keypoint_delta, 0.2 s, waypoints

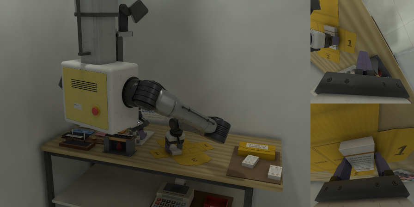R 107 747 1712, -11 95 29, -93 0 -38, 63. L -64 636 1608, 30 95 5, -88 29 -37, 0. Base. Camera 772, 0 27 96, 100 -1 0

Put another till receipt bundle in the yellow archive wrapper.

R500486500500500500500500500 L500500500
